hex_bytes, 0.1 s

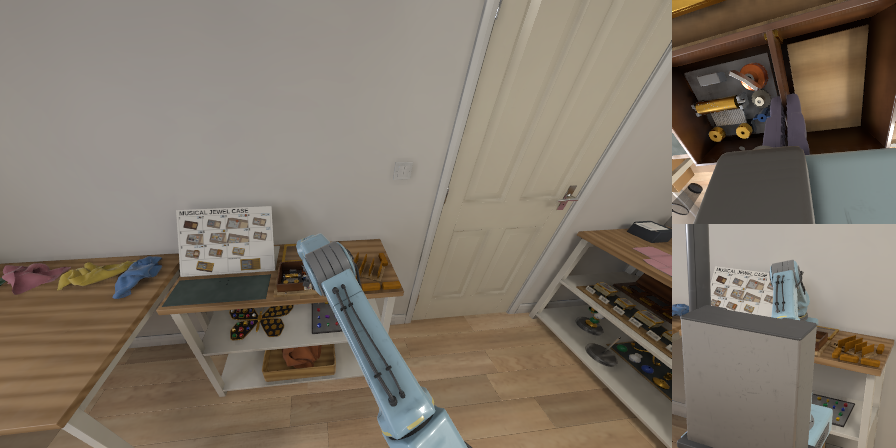R -103 677 726, -4 92 39, 99 0 10, 4. Base. Camera 1536, 0 52 85, 100 0 0

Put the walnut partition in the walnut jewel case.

7F7800819800800800FFF800800800
